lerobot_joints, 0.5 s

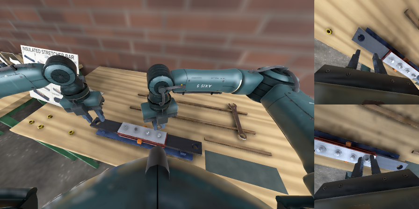R joints 86 18 -85 115 -92 96 -98, 335 -6 101, 0 -1 -100, 26 -97 1, 21. L joints 96 65 -92 126 94 -91 69, 361 246 112, 0 -1 -100, 13 -99 1, 38. Torso joints 375. Base. Head 0 46. Camera 110 1 454, 70 0 -72, 0 -100 0
{"right_j1.pos": 86.3, "right_j2.pos": 17.7, "right_j3.pos": -84.7, "right_j4.pos": 114.9, "right_j5.pos": -91.5, "right_j6.pos": 95.7, "right_j7.pos": -98.0, "right_grip.pos": 19, "left_j1.pos": 95.8, "left_j2.pos": 64.8, "left_j3.pos": -92.3, "left_j4.pos": 126.2, "left_j5.pos": 93.7, "left_j6.pos": -90.5, "left_j7.pos": 68.6, "left_grip.pos": 34, "t1.pos": 374.6, "forward.pos": 0.0, "left.pos": 0.0, "turn_left.pos": 0.0, "pan.pos": 0.1, "tilt.pos": 45.9}

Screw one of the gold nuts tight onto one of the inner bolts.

{"right_j1.pos": 86.4, "right_j2.pos": 17.1, "right_j3.pos": -84.5, "right_j4.pos": 114.8, "right_j5.pos": -91.4, "right_j6.pos": 95.6, "right_j7.pos": -97.5, "right_grip.pos": 1, "left_j1.pos": 92.5, "left_j2.pos": 79.8, "left_j3.pos": -91.4, "left_j4.pos": 115.9, "left_j5.pos": 90.8, "left_j6.pos": -90.6, "left_j7.pos": 46.7, "left_grip.pos": 34, "t1.pos": 374.6, "forward.pos": -0.2, "left.pos": 0.0, "turn_left.pos": 0.0, "pan.pos": 0.2, "tilt.pos": 45.9}
